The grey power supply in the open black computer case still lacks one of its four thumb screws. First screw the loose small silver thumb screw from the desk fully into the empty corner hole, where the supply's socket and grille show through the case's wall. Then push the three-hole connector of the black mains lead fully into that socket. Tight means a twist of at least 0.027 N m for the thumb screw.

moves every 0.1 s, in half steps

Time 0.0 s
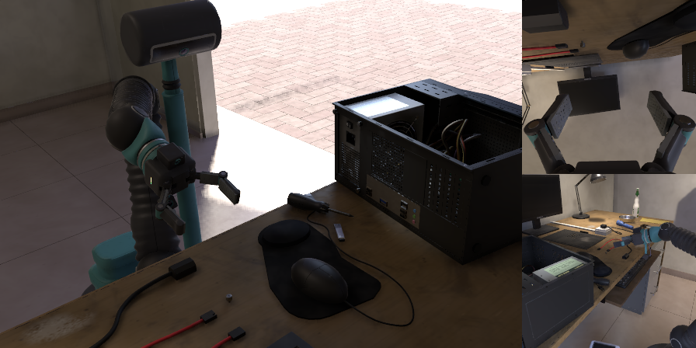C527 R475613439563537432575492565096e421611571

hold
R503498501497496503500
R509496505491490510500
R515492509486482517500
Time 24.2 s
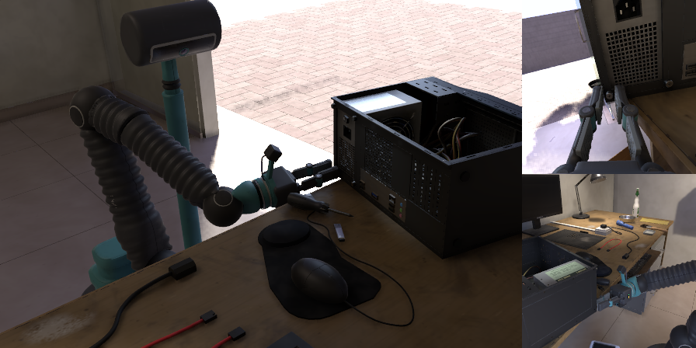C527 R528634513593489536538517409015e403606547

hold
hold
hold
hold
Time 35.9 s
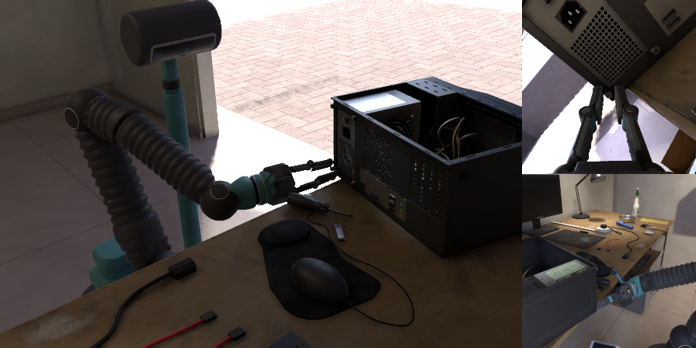C527 R527635513595493531527570434015e399608549

R502500499407500461500
R500500500434500474500
R500500500471500488500
R500500500
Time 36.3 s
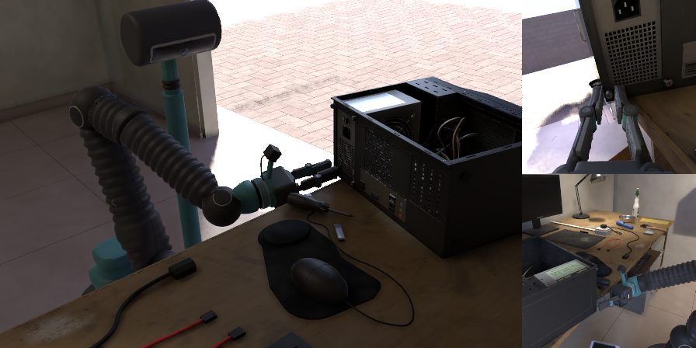C527 R527635512593490536537517409015e403606547

hold
hold
R500500500500500500485
hold
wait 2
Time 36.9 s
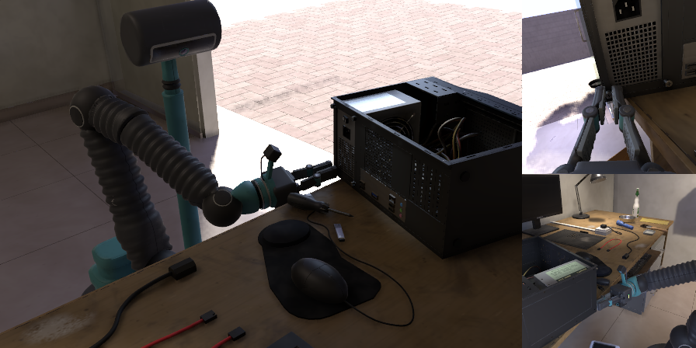C527 R527635512593490536538517409008e403606547

hold
hold
R500500500513500505500
R500500500545498520500
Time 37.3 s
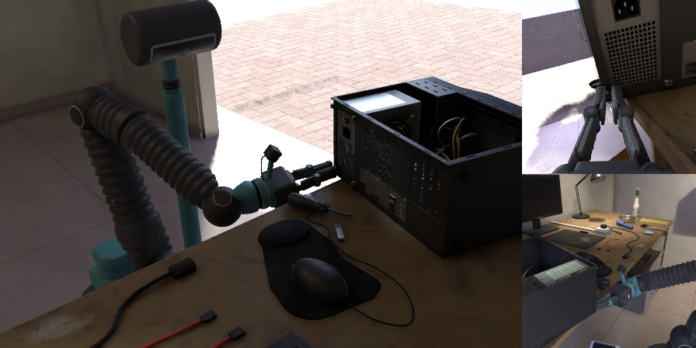C527 R527635512593490536537521410007e402606547

R498500501574498529500
R498498501584500534500
R498498501585500535500
R498498501585500535500
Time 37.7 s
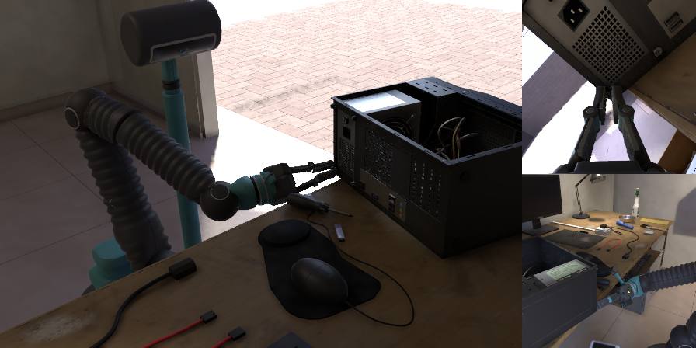C527 R527634513595493531526574438007e399608549

R498498501587500535500
R498498501587500535500
R498498501587500535500
R498498501586500533500
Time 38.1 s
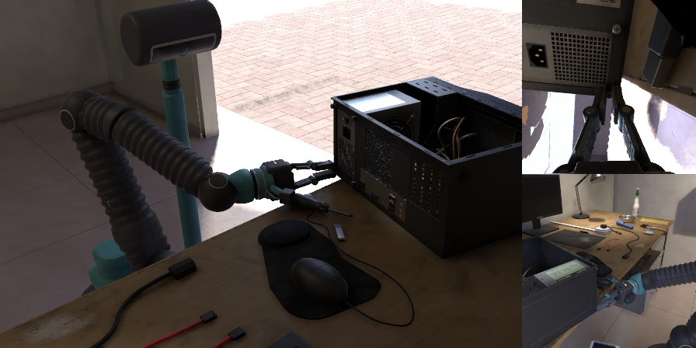C527 R527634513596500529501600495007e396609550

R500498500586500533500
R499498498587500535500
R499498498587500535500
R499498498585500535500
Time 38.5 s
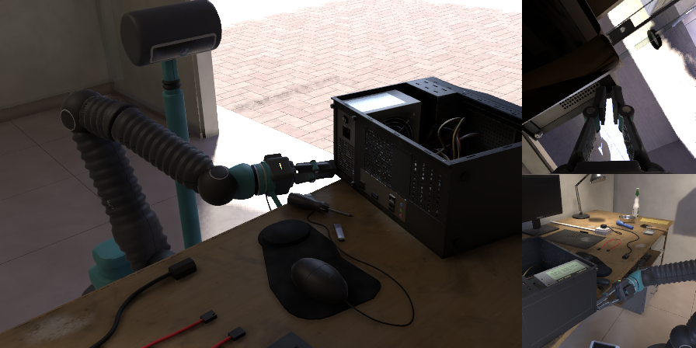C527 R527634513595507531477581554007e396609551

R499498498585500535500
R499498498587502535500
R499498498587502535500
R499498498586500533500
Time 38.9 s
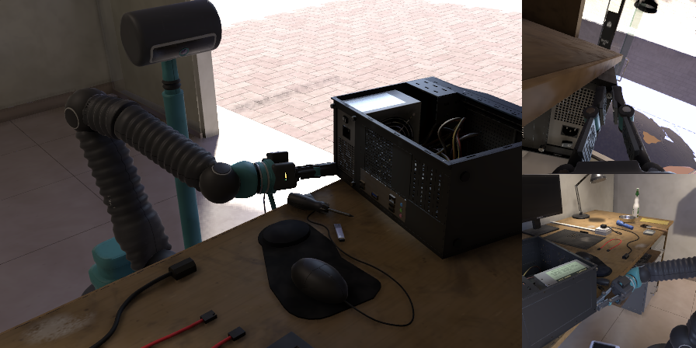C527 R527634513593511536462527589007e399608550

R499498498573500528500
R499498498540502518500
hold
R497500499502500499500
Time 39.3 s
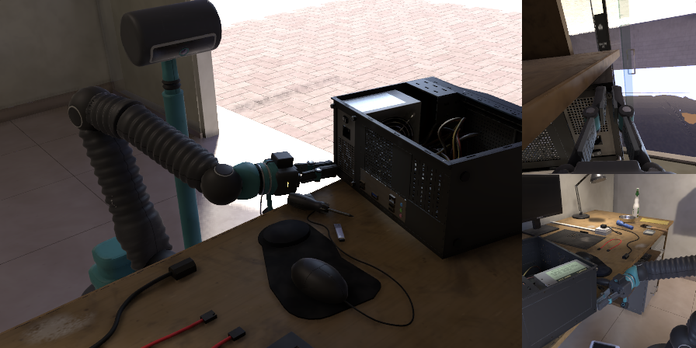C527 R527634512591511539462491592007e401607549

hold
hold
R500500500500500500500
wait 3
R500500500500500500510
R500500500500500500508
hold
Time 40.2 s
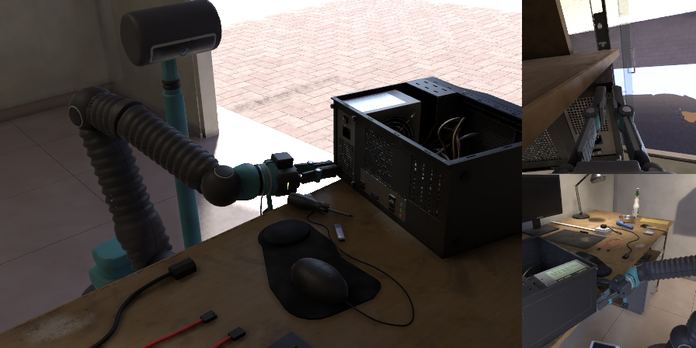C527 R527634512591510540461490592007e401607549

hold
hold
hold
hold
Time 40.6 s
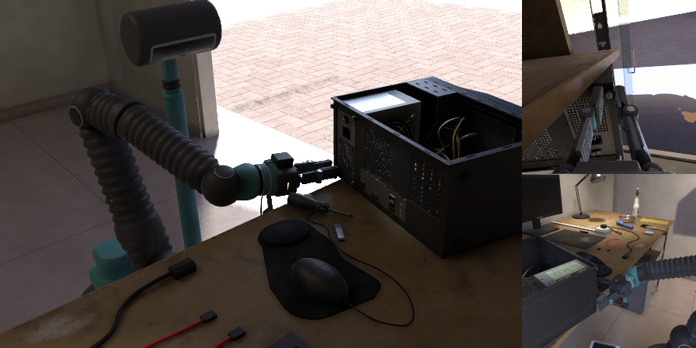C527 R527634512591510540461490592015e401607549

R500500500474500489500
R498498501436502473500
R498498501413502464500
R498500501405500462500
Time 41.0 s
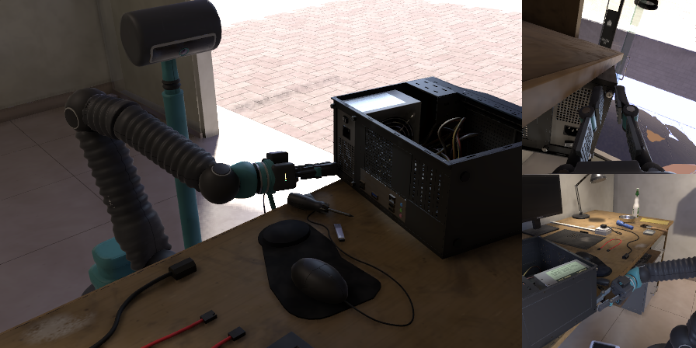C527 R527634513593509534465540585015e399608550

R498502501403500461500
R498500501403500461500
R500500500403500461500
R500502500405500460500
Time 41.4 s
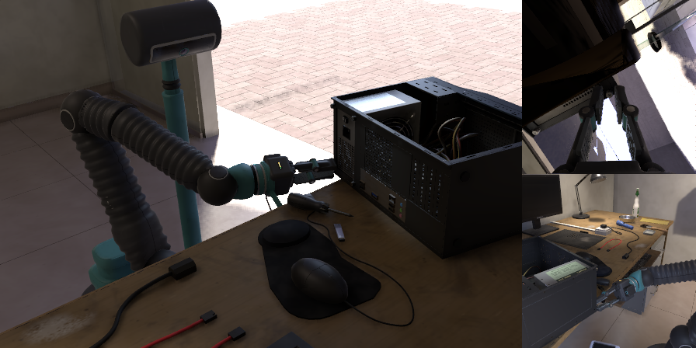C527 R527634513595504529485592535015e396609551

R500502500404500459500
R500500500402500459500
R500502500403500461500
R500502500403500461500
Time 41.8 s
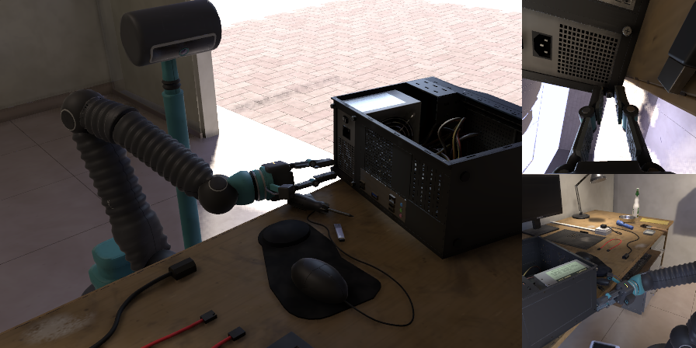C527 R527634513596497529511596475015e396609550

R499502498403500461500
R499500498405500460500
R500500500405500460500
R502500499405500460500
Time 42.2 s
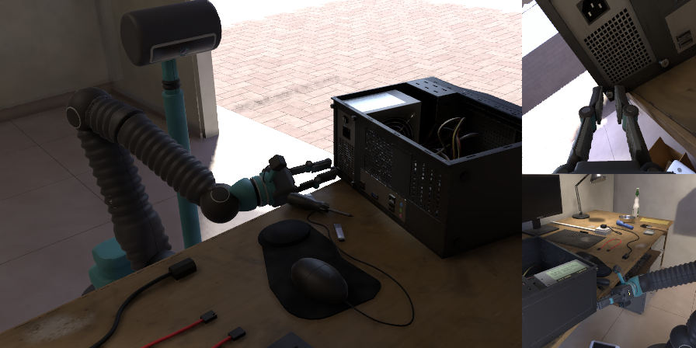C527 R527634513594491534535543416015e400607549

R502500499426500471500
R500500500465500485500
hold
hold
